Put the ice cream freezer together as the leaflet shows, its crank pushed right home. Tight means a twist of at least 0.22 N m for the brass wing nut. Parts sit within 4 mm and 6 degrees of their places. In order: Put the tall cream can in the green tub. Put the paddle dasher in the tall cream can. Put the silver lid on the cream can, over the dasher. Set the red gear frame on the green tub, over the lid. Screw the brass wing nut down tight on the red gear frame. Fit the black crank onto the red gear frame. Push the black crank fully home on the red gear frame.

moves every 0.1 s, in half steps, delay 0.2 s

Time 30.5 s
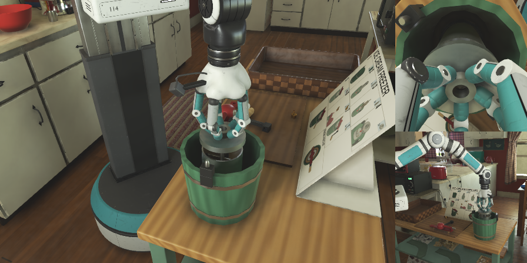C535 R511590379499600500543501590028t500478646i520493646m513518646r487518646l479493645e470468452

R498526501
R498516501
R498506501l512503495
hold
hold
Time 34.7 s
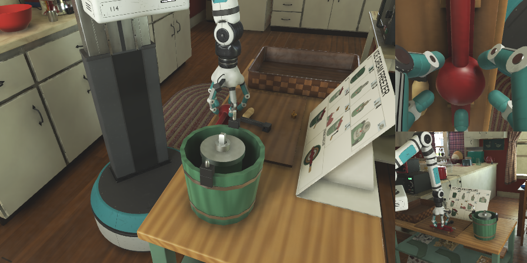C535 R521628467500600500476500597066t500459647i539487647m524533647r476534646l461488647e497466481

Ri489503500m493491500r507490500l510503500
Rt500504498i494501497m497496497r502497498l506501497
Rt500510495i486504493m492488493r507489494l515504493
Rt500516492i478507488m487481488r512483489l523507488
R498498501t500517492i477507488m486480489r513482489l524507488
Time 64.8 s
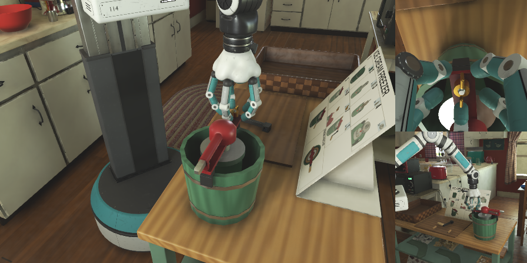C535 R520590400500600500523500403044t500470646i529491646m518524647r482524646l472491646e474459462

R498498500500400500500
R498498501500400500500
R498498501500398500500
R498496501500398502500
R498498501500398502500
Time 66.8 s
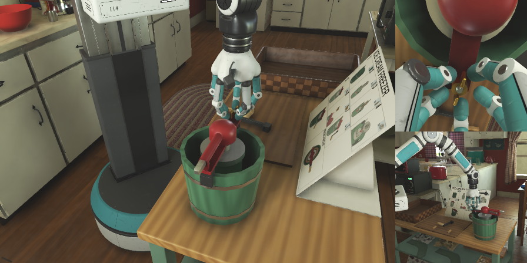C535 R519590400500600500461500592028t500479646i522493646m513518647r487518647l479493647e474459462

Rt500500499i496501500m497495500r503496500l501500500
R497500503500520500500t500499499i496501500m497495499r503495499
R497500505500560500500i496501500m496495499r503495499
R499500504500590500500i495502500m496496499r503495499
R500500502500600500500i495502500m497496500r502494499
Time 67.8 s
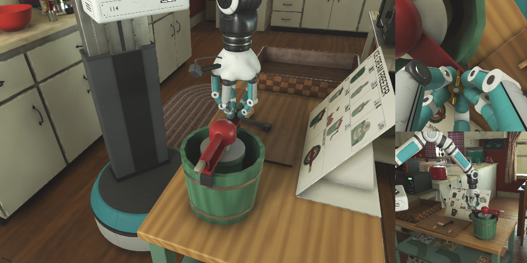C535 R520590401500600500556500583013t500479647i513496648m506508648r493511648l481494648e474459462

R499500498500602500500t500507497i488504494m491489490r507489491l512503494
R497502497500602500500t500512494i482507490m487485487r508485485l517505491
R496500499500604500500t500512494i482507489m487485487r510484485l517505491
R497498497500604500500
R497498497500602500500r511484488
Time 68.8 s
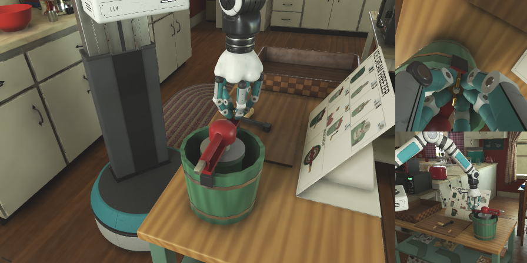C535 R521590400500600500556500417010t500482646i511497647m505507648r494510648l482495647e475460461

R491498502500602500500
R493498502500602500500
R493498504500602500500
R493498504500602500500
R493498504500602498500
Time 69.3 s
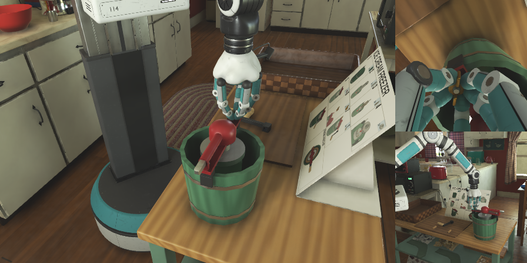C535 R520590399500600499463499407010t500482646i511497647m505507648r494510648l482495647e474460461

R494498507500602498500
R494498507500602500500
R496498507500602500500
R496498507500602500500t500508496i485504491m490486490r509486490l514502493
R498498508500602498500t500503498i493502496m496494496r504494496l506501497
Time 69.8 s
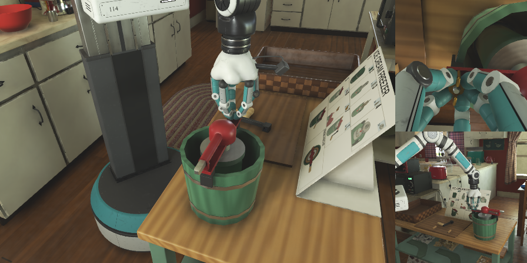C535 R519590399500600499402500479010t500482646i511497647m505507648r494510648l483495647e474459461

R499498506500600498500t500499500i500501500m500501500r500501500l500501500
R499498506500578500500i501500500l499500500
R499498504500538500500m500501500r499500500
Rt500499499i500500499m500500499r499500499l499499499
Rt500498500i501500499m500501499r498501500l498499500
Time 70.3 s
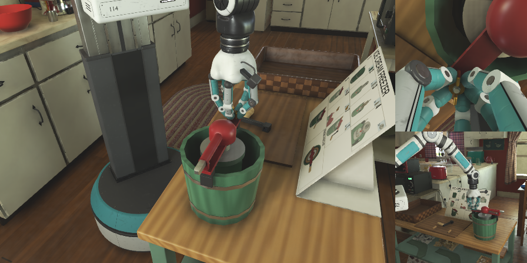C535 R518590400500600499423500564014t500480647i513496648m507509649r494512649l481495647e474459461

Rt500494500i505498499m503505499r494504499l494498500
Rt500490500i511496500m506509499r490510498l492497500
Rt500489500i513495500m509514499r485515497l490496500
Ri511496500m508512499r485515497
Rt500497500r492508499l496498500
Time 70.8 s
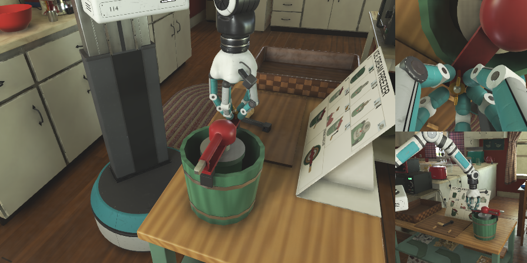C535 R519590400500600500426500567023t500474646i517495646m510512647r492516647l477494647e474459461

R500498500500476500500t500501500r500501501l500499500
R502498500500436500500r503497502l501500500
R504498501500408500500t500503500
R502498500500400500500
R500498500500398500500
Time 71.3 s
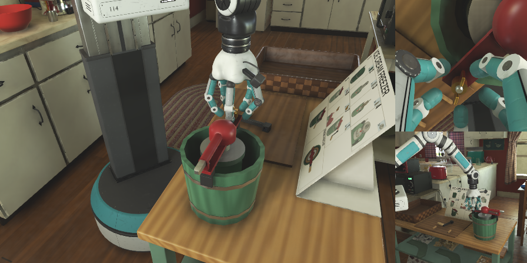C535 R519591400500600500412500548047t500468646i528491647m517524646r480527646l471490647e474459461

R498498501500398500500
R496498501500398500500
R496496501500398500500
R498496500500398500500
R498498500500398500500
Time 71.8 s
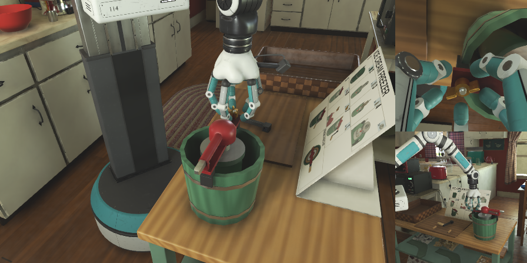C535 R520591400500600499411500454044t500470646i528491647m518524646r482525647l471491647e474459461

R498500501500400500500
R498498501500400500500
R498498501500398500500
R498498501500398500500
R498498501500398502500
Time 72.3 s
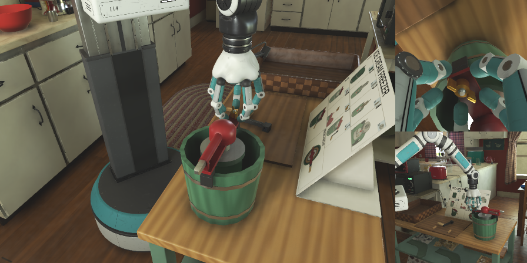C535 R520591400500600499487499401044t500470646i528491647m518524646r482525647l471491647e474459461

R496498499500398502500
R498498500500398500500
R498498501500398500500
R498498501500400500500
R498498501500400500500
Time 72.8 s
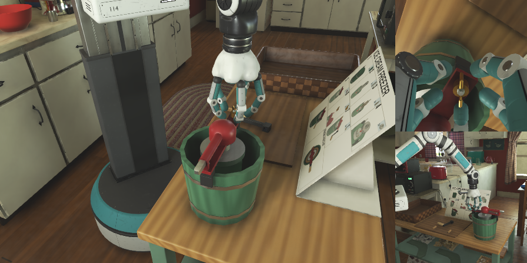C535 R520591400500600499576500434044t500470646i528491647m518524646r482525647l471491647e474459461

R496498501500398500500
R496498501500398502500
R498498500500398502500
R500498500500398500500
R498498501500398500500
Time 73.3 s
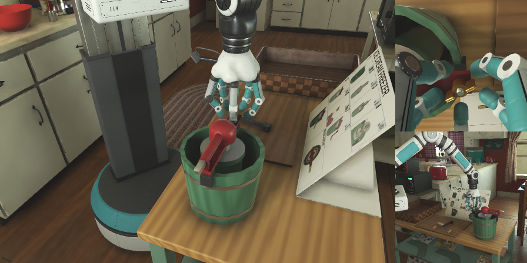C535 R519591400500600499597500525044t500470646i528491647m518524646r482525647l471491647e474459461

R496496501500398500500
R498496501500400500500
R498498501500400500500i499500500m499499500r501499500l501500500
R498498501500398500500t500504500i495502500m497496500r503496500l505501500
R498498501500398500500
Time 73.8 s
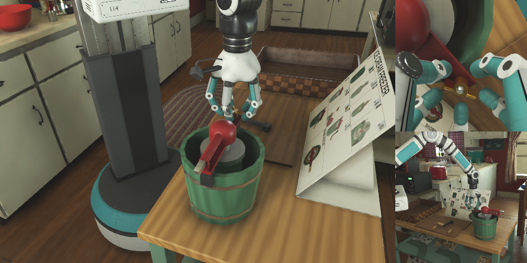C535 R520590400500600500533500594044t500470646i528491647m518524646r482525647l471491647e474459461

R498498500500426500500t500504500i495502500m497496500r503496500l505502500
R500498500500468500500t500499500i495502500m497496500r503496500l505502500
Ri495501500m497496500r503496500l505502500
R500498502i495501500m497496500r503496500l505502500
R500498502500500500500i495502500m497496500r503496500l505502500
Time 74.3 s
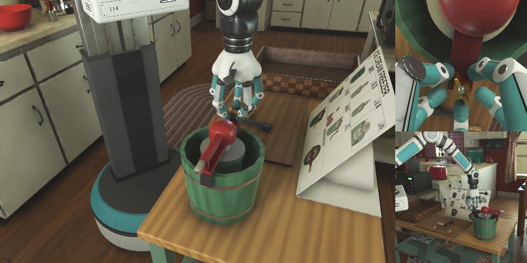C535 R520590400500600500462500592034t500474646i523493647m514520647r485520647l477492647e474459461

R501498502i495502500m497496500r503495500l505502500
Ri495502500m497496500r503495500l505502500
Ri499500499m497496500r504495500l506502500
R498498500500528500500m500500499r504495499l506502499
R499500498500570500500m500500499r504495499l506502499
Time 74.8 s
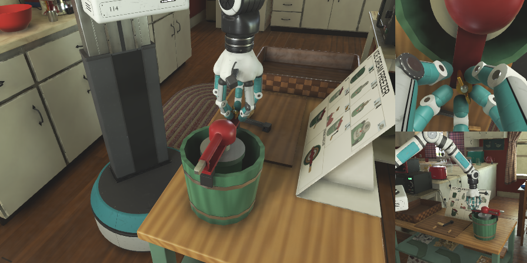C535 R521590400500600500462500592027t500472646i518494648m511515647r489514647l484495647e475460462

R497500497500594498500r504495499l506502499
R497498497499600498500r500499500
R496498499498602500500t500503499i495502498m495496497r503496497l504501497
R494498499500602500500t500507498i490504495m491492495r506491494l509503494
R494498499500602500500t500510496i485505492m488488491r509487490l514504490
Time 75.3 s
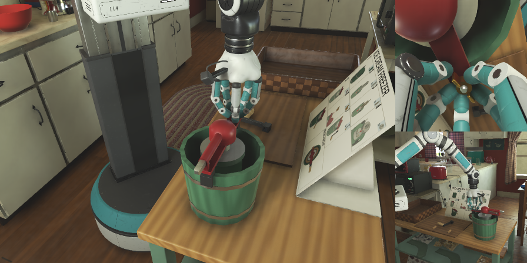C535 R521590400500600500524500597024t500472646i518494647m513514647r493511648l489497648e475460461

R494498499500602500500t500509496i485505492m488488491r510486490l515505490
R494498501500602498500i486505492l515505490
R492498500500602498500
R491498502500602500500l514505491
R493498502500602500500t500507497r510487490l515505490
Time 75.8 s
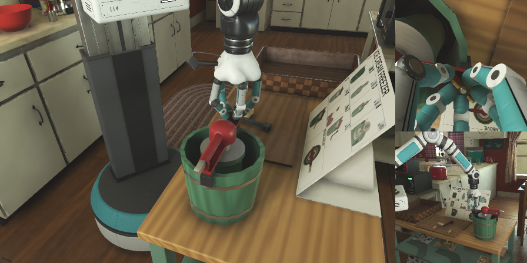C535 R520591399500600500594500534019t500475645i516494646m511512646r493510647l490497646e474460461

R493498504500602500500
R493496504500602500500
R492498506500602500500
R494498507500602498500
R494498507500600498500
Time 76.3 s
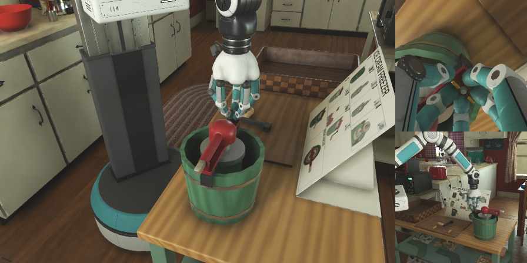C535 R519591399500600499581500441019t500476645i516494646m512512646r493510647l490497646e474459461

R496498507500600500500
R496498507500602500500
R498498508500602500500
R498498508500602498500
R500498508500602498500
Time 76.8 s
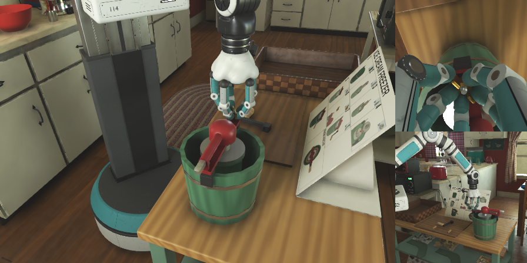C535 R519591400500600499497499400019t500476645i516494646m512512646r493510647l490497646e474459462

R501498506502602500500
R501498506502602500500m487490491l514504491
R503498505500602498500
R503498505499602498500
R503496503500602500500
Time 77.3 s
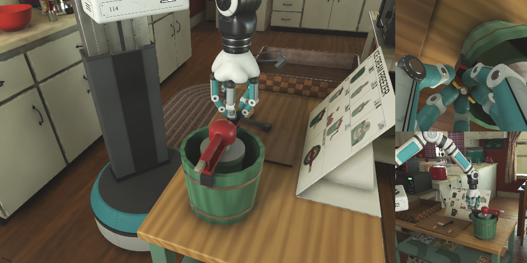C535 R519591401499600500415499447019t500476645i516494646m512512646r493510647l490497646e474459462

R503498503500600500500t500505498i489504494m490492494r508490493l510504494
R502498500500600500500t500502499i496501498m497497498r503496498l504501498
R502496500500600498500t500499500i501500500m500501500r499500500l499500500
R502498500499572498500m500501500r499500500
R500498502498530500500t500499500r499501500l499500500
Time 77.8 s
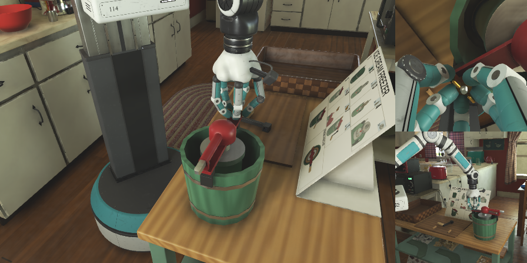C535 R520591401499600500408499540020t500475645i516494646m512512646r493510647l490497646e475460462

R500498502500506500500t500499500i500500499m499501500
Rt500497500i502499500m500503500r498502500l497499500
Rt500493500i509497499m502509499r495506499l492497500
Rt500492501i511497500m504513499r493510500l488496500
Rt500495501i509498500m504514499r492511500l486495500
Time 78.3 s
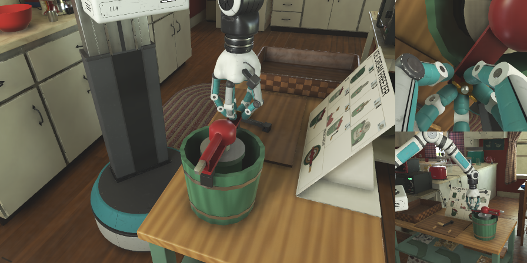C535 R521591401500600500426500567025t500473645i519494646m515513647r492512647l488497646e475460462

R498498501500498500500i504499500m503512499l489496500
R494498499500470500500t500501500i501500500m501504500r496505500
R491498496500428500500t500502500m499498501
R491498496500404500500t500503500
R494498499500398500500
